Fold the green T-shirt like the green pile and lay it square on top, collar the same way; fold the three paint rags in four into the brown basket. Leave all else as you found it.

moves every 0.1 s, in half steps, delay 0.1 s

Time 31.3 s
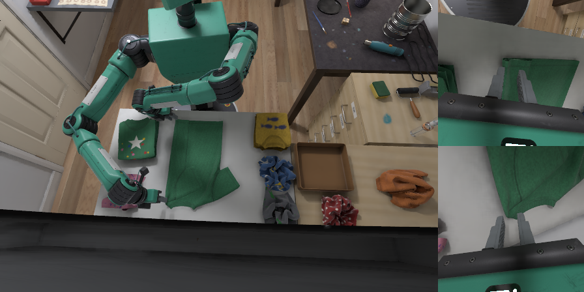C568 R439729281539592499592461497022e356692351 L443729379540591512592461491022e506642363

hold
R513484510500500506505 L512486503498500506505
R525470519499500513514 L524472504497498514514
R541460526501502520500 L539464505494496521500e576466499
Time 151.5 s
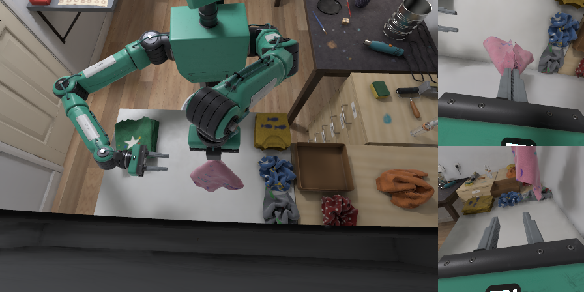C568 R451689310598517496496500400040e343683388 L498634298500600500600500496002e545620368

hold
hold
hold
hold
R512504507498504495500
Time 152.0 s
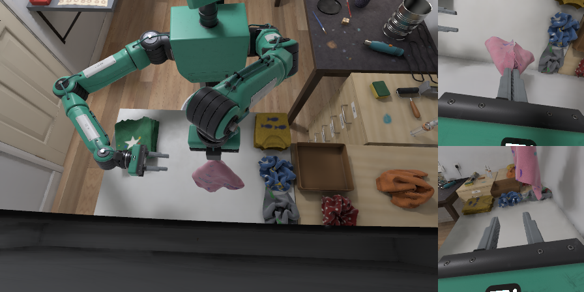C568 R451689310598517496496500400040e343683388 L498634298500600500600500496002e545620368

R521510511498510488500
R533514516497514481500
R539512516494518478500
R544512514495520476500
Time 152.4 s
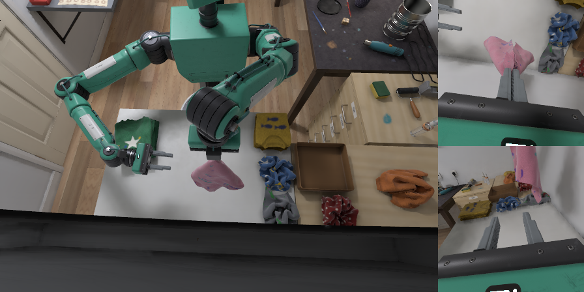C568 R456692312599507489489499401040e342689391 L498634298500600500600500496002e545620368

R546508510495520476500
R545506506495520476500
R546502504495520476500
R549498503495518476500
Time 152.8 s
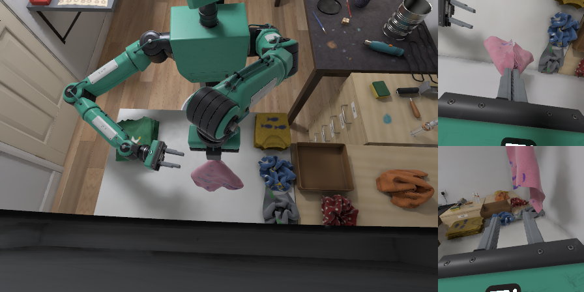C568 R464694313597491476475498403040e344698391 L498634298500600500600500496002e545620368

R549494501494518478500
R549492496494516482500
R551488491495512487500
R554482485496510490500
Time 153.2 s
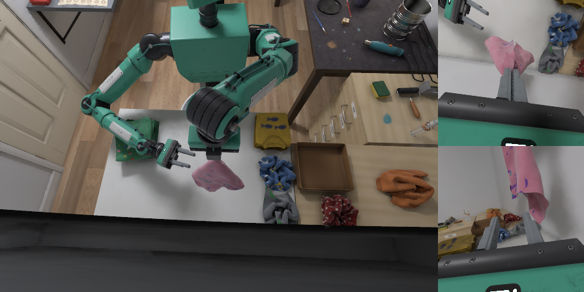C568 R474693313590476464463500407040e352717390 L498634298500600500600500496002e545620368

R553480483496510490500
R553486481497508490500
R550486477499508493500
R499504497500500500500
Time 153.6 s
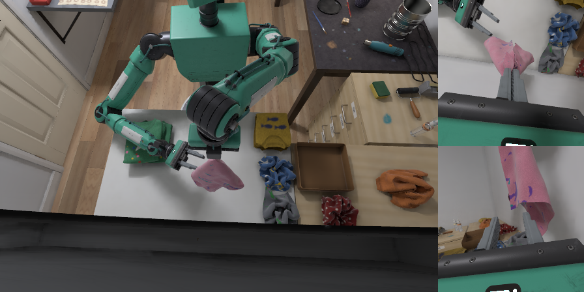C568 R482689310586469459457498410040e361726386 L498634298500600500600500495002e545619368

hold
hold
hold
hold
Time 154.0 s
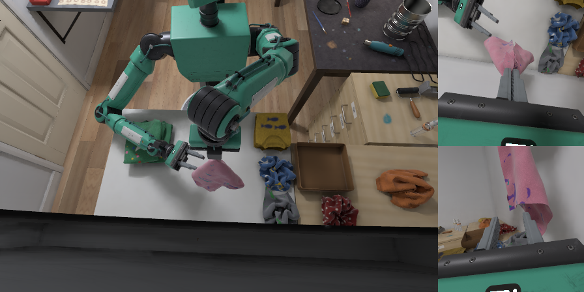C568 R482689309586469459456498410040e361727386 L498634298500600500600500496002e545620368

R497494501500500500500
R494488500
R492482499
R496482505
R501490507
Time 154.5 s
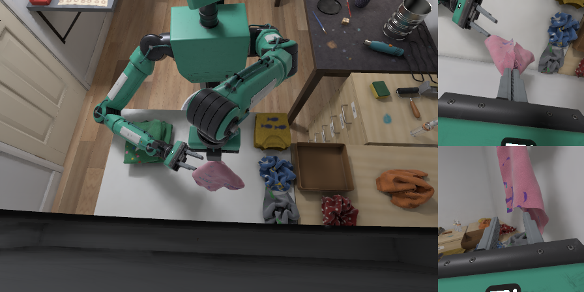C568 R481688308586469459456498410040e360725385 L498635298501600500600499496002e544620368

hold
hold
hold
R501498503
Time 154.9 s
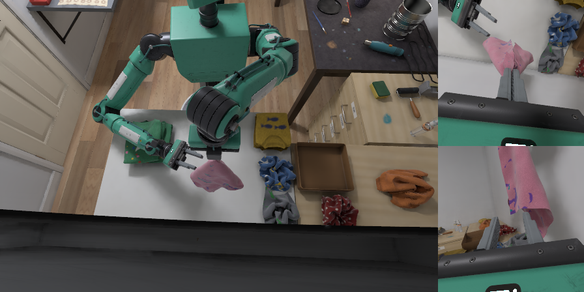C568 R480687309586469459456498410040e360724385 L498634298500600500600500496002e545620368

hold
hold
hold
hold
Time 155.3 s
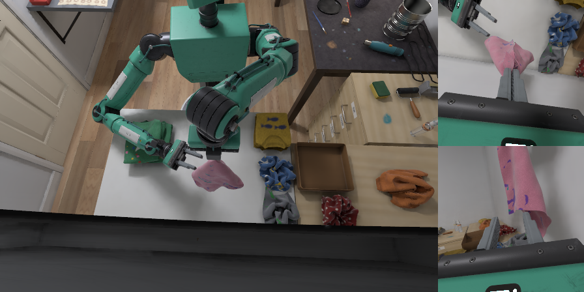C568 R480687309586469459456498410040e360724385 L498634298500600500600500496002e545620368

hold
hold
hold
hold
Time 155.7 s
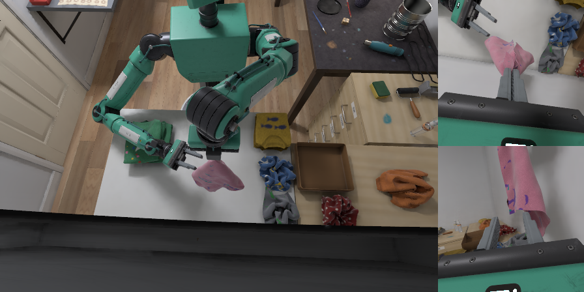C568 R480687309586469459456498410040e360724385 L498634298500600500600500496002e545620368

Re496486494
Re492478493
Re492478493
Re492478493
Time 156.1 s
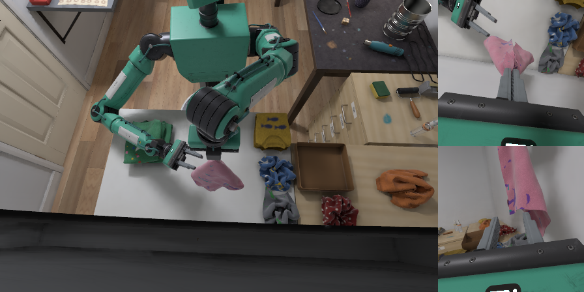C568 R480687309586469459456498410040e359722385 L498634298501600500600499496002e545619368

Re493476491
Re493474491
Re491470490
Re491466490
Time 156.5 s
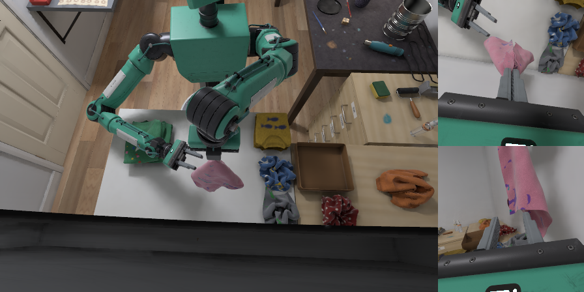C568 R480687309586469459457498410040e357717383 L498634298500600500600500496002e545620368

Re492460488
Re490454487
Re491450485
R502498501e493456486
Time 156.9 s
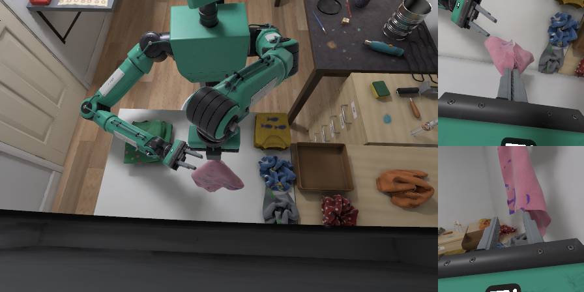C568 R480687309586469459457498410040e355710381 L498634298500600500600499496002e545619368

Re497476492
R501498503
hold
hold
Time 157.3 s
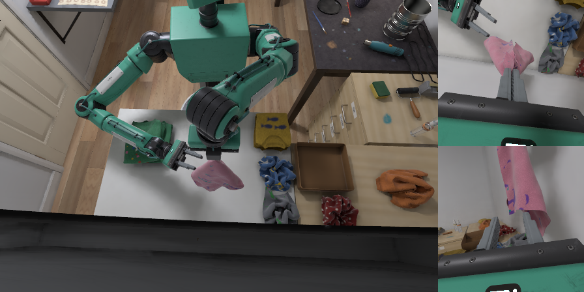C568 R480687309586469459457498410040e354704380 L498634298501600500600499496002e545619368

L503498503
R503492503e502490496 L503494503
R503480503e502480496 L503482503e493488497
R501466503e502466496 L502468505e493474497
R503454503e502458496 L502454505e487464499
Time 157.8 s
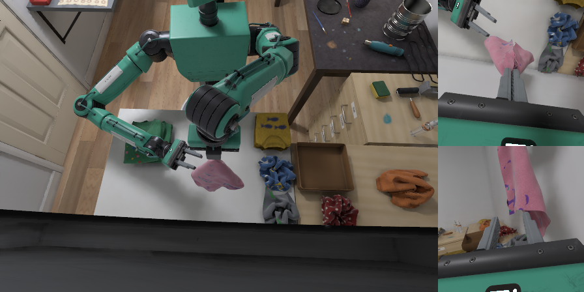C568 R480684309586469459457498410040e353702380 L498632298500600500600500496002e545618368

R503444503e502454496 L503444503e478462500
R503446503e502454496 L503446503e481460499
R501454503e502456496 L503456503e490462498
R502460501e502458496 L503460503e493464497
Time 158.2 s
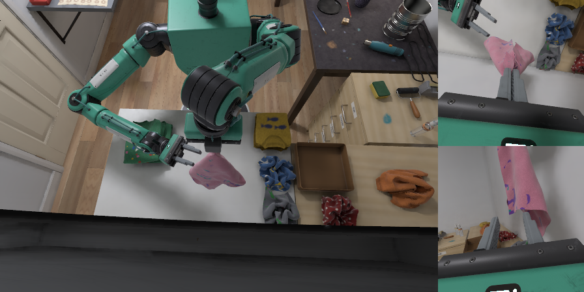C568 R480673309586469459457498410040e353693380 L498621298500600500600500496002e543609368

R504460502e502458496 L503460503e493464497
R503458503e502458496 L503458503e493464497
R503456503e501458498 L503458503e493464497
R501456503e501456498 L502458505e494464498
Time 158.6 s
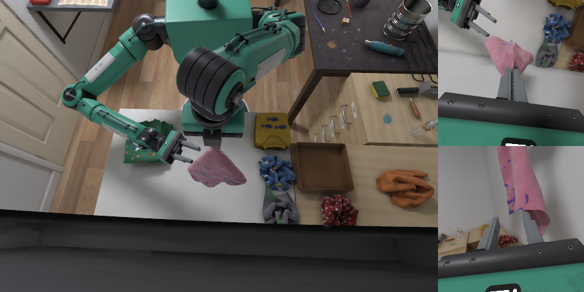C568 R480665309586469459457498410040e353684380 L498612298500600500600500496002e543600369

R503460503e501458498 L502460505e494464498
R503466503e503460499 L503466503e502466496
R503478503e503468499 L503480503e507474494
Re501484498
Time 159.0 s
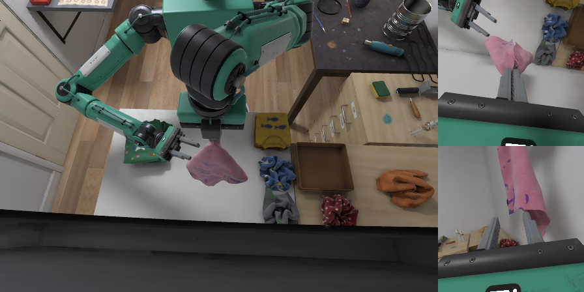C568 R480657309586469459457498410040e353676380 L498604298501600500600499496002e544591368

hold
hold
hold
hold
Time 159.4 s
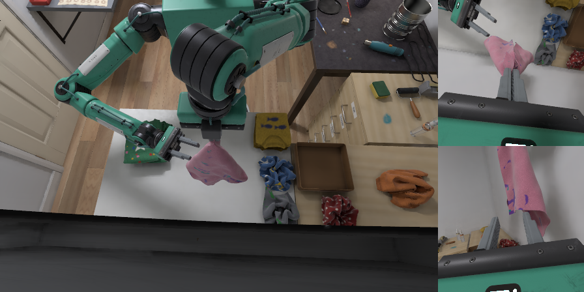C568 R480657309586469459457498410040e353674380 L498605298500600500600500496002e545590368

hold
hold
L503498503
hold
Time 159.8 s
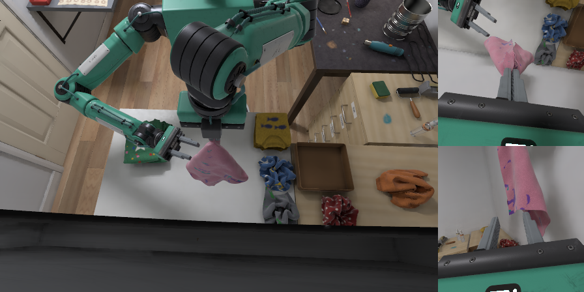C568 R480657309586469459457498410040e353674380 L498604298500600500600500496002e545590368

hold
hold
hold
hold
R496500505 L503498503500494500500
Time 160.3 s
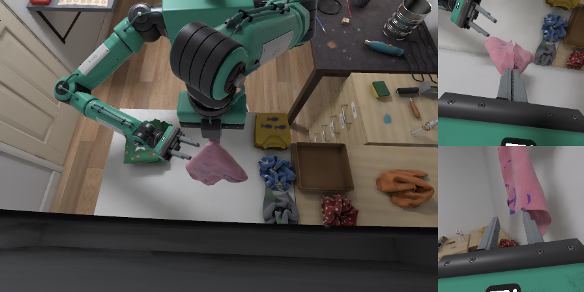C568 R480657309586469459457498410040e353674380 L498604298500600500600499496002e545590368

R489500506502498501500 L504498506500486500500
R482502508503496503500e485478509 L504498506500478500500
R477504508502494505500e484480513 L504498506499472502500
R477504508502494505500 L502498505499470502500
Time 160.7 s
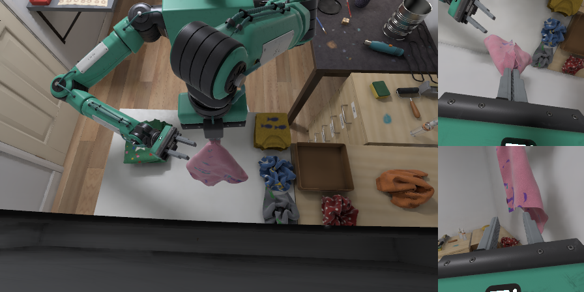C568 R477658310587471461458499409040e351671382 L498604298500600500600500507002e545589368

R477504508503494503500 L503498503500472500500
R479504509503496503500 L503500503500472500500
R482504508502496505500 L503500503500470500500
R489502506502494505500 L505498504500470500500
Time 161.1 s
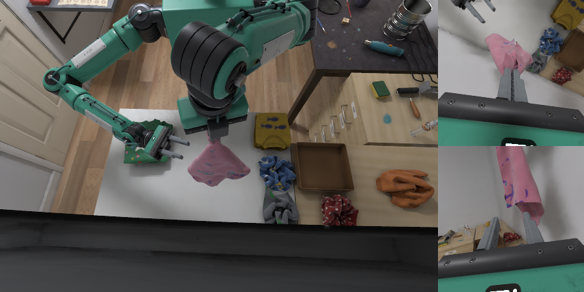C568 R472659311589474463462499408040e347666385 L498604298500600500596500529002e545589368

R491500505503494503500 L504498506500472500500
R496500505503496503500 L504500506500472500500
L503498503499470502500
R503498503 L503498503499470502500
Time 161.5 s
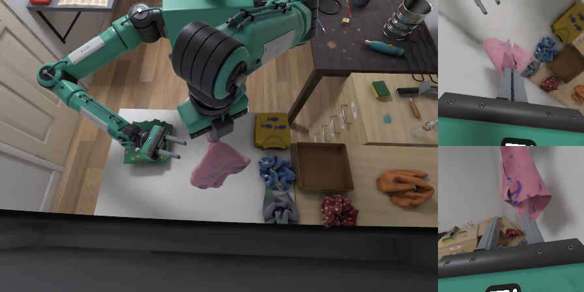C568 R470660311591477466465500406040e346661386 L498604298500600500587500549002e546589368

R501500503 L503498503500472500500e488498502
L503500503500472500500
L500498504500470500500
R501498503 L502498505500470500500
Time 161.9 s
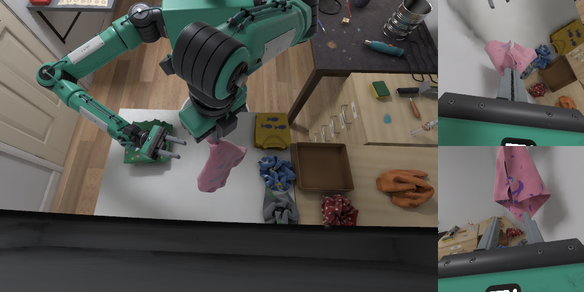C568 R469660311591478466465500406040e345661386 L498604298500600500575500566002e546588369

L503498503500472500500
R501498503 L505498504500472500500
R501498503 L503498503500470500500
L503498503500470500500
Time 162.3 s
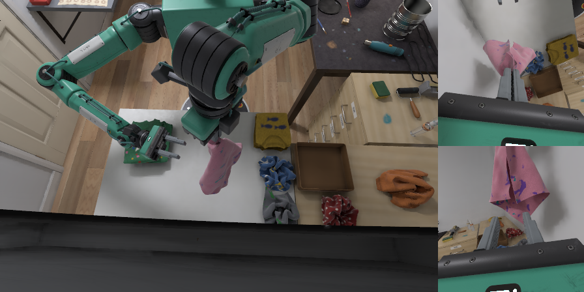C568 R469660311591478466465500406040e345661386 L498604298500600500559500581002e545588369

R501498503 L502500505500472500500
L502500505500472500500
R501498503 L505498504499470502500
L503498503500470500500e491500505
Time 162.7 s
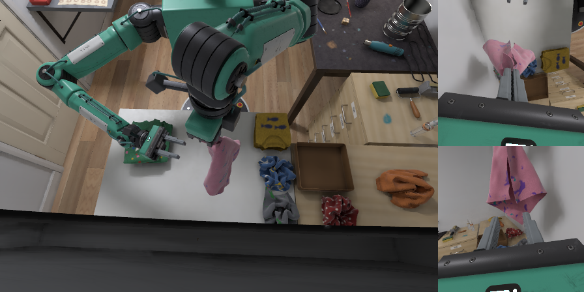C568 R469660311591478466465500406040e345660386 L498604298500600500540500592002e545588369

L503498503500472500500
L502498505498472499500
R501500503 L502500505500472500500
L505498504500470500500
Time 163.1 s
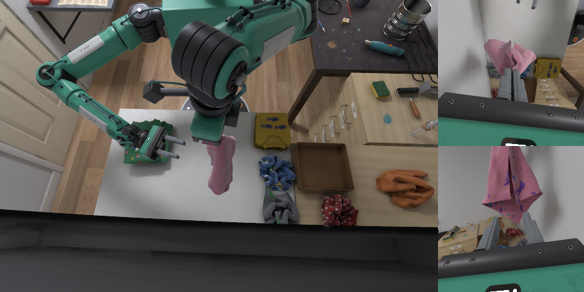C568 R469660311591477466465500406040e345660387 L498604298500600500520500598002e545587370

L503500503500470500500
L503498503500472500500
L503498503500472500500
L503498503500470500500
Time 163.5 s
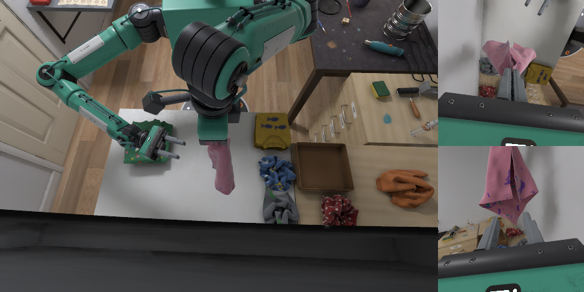C568 R469660311591478466465500406040e345660387 L498604298500600500498500600002e545587370

R501498503 L502500505500470500500
L502500505500472500500
L505498504500472500500
L505498504500470500500e490498503
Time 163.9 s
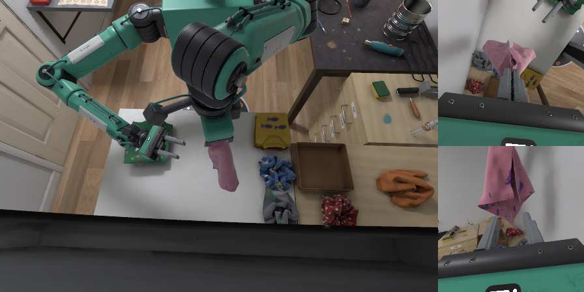C568 R469660311591478466465500406040e345660387 L498604298500600500477500597002e545587370

L503498503498470499500
L502498505498472499500
L502498505499472502500
L503498503499472502500
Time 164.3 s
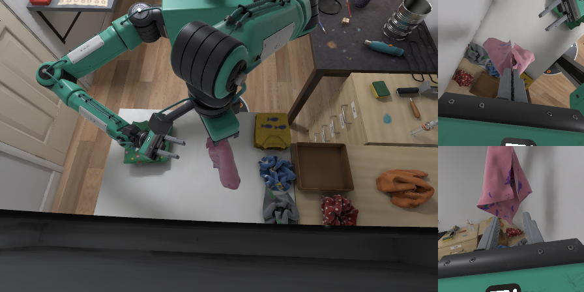C568 R469660311591477466465500406040e345660387 L498604298501600500456500590002e545586371

L503500503500472500500
L503500503500476500500
L503498503500484500500
L503498503500492500500
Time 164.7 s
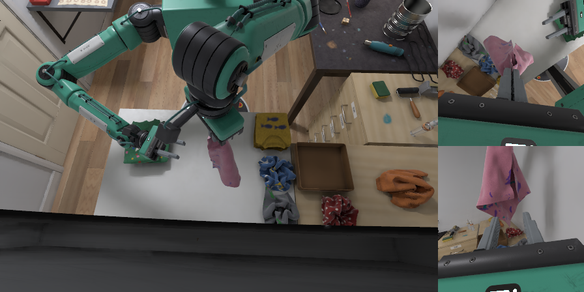C568 R469660311591478466465500406040e345660387 L498604298500600500440500580002e545586371

hold
hold
hold
hold
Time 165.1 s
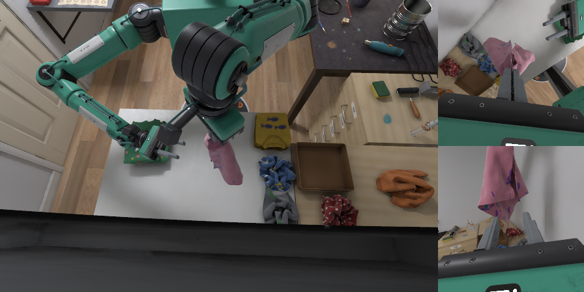C568 R469660311591478466465500406040e345660387 L498604298500600500439500579002e545586371

hold
R503496503 L504498506
hold
L505498504
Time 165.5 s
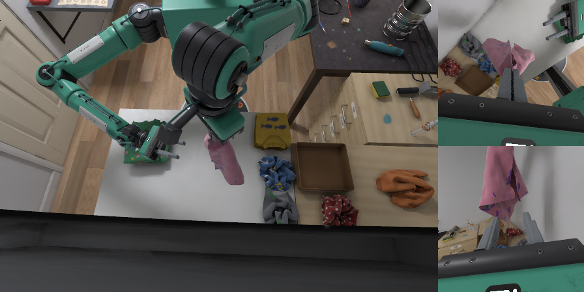C568 R469660311591478466465500406040e345660387 L498604298500600500439500579002e545586371

R503498503
hold
hold
hold
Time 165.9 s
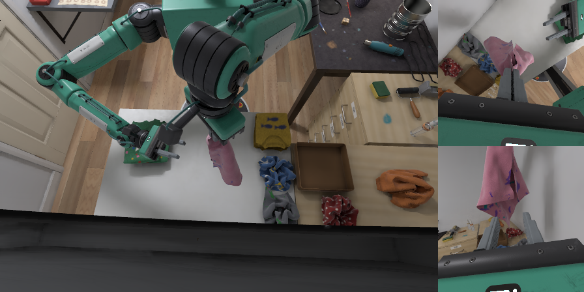C568 R469660311591478466465500406040e345660387 L498604298500600500439500579002e545586371

hold
hold
hold
hold
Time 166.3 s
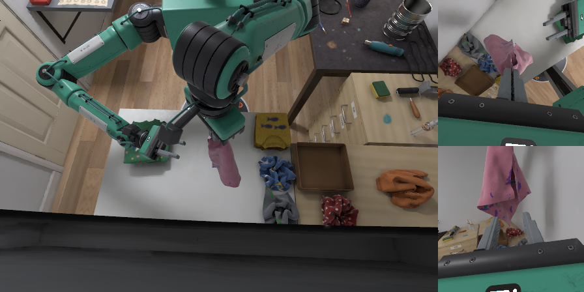C568 R469660311591478466465500406040e345660387 L498604298500600500439500579002e545586371

hold
hold
hold
hold
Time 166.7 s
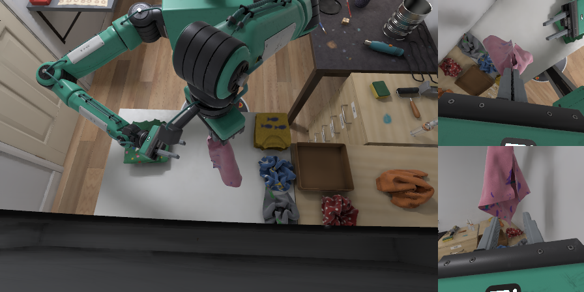C568 R469660311591478466465500406040e345660387 L498604298500600500439500579002e545586371

hold
hold
hold
hold
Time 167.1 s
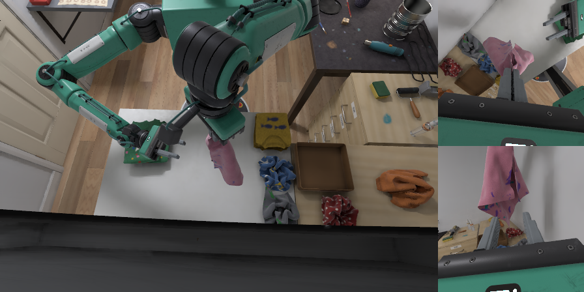C568 R469660311591478466465500406040e345660387 L498604298500600500439500579002e545586371

hold
hold
hold
hold
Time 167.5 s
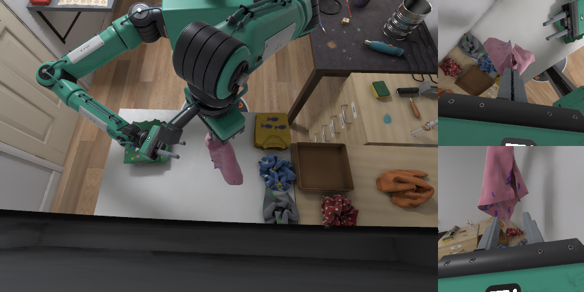C568 R469660311591478466465500406040e345660387 L498604298500600500439500579002e545586371

hold
R505498493500498500503
R509498482499494502495
R514498471499490502500
R516498466499488502496
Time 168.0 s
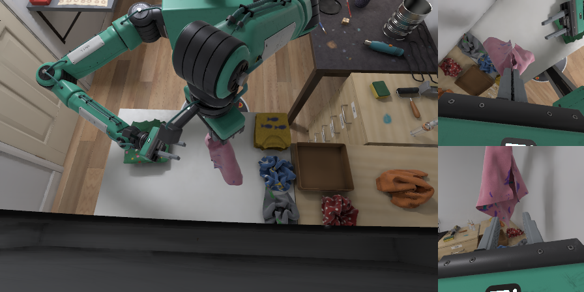C568 R470660309592478468467500406035e346659385 L498604298500600500439500579002e545586371

R521498465501488503500
R523498466501486503496
R528498468499484502500
R531496472499484502496e543478453
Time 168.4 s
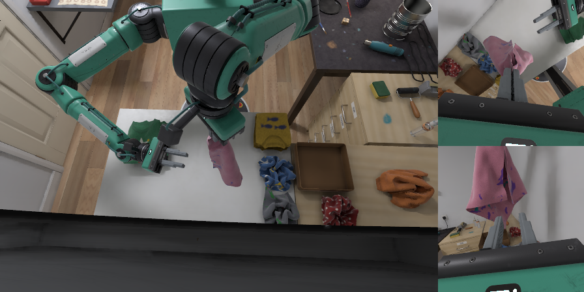C568 R473660301595479477476500403027e353655376 L498604298500600500439500579002e545586371

R538496477501486503500e544480455
R542494483502488501500e542488461
R543492490500494500500e537496468
R544490494
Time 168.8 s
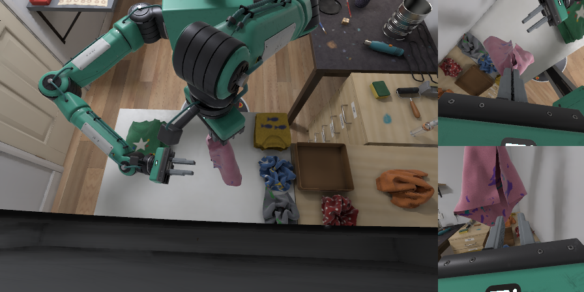C568 R481659296597480487487500401023e362651367 L498604298500600500439500579002e545586371

R546488497
R546488499
R537490500
R525492502
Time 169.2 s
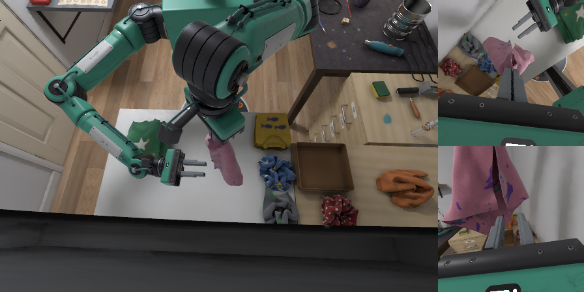C568 R490658294597480488488500401023e367652362 L498604298500600500439500579002e545586371

R512496503
hold
R503498503
hold
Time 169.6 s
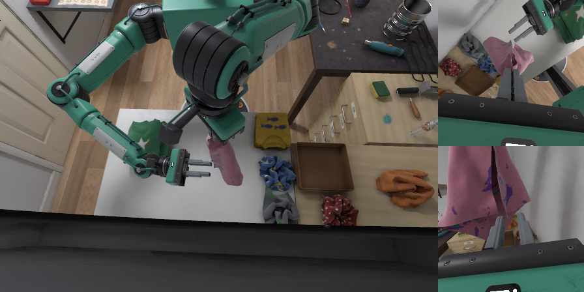C568 R493657294597480488488500401023e369652361 L498604298500600500439500579002e545586371

hold
hold
hold
hold
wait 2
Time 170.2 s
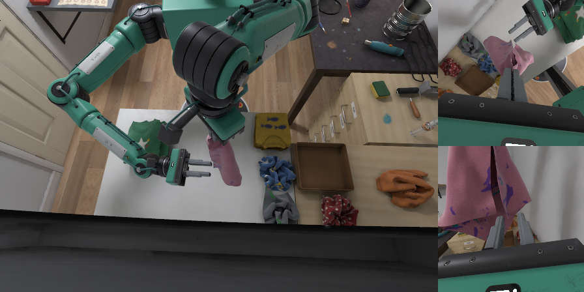C568 R493657294597480488488500401023e369652361 L498604298500600500439500579002e545586371

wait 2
R508496501
R517494501
R525490502
R530490501
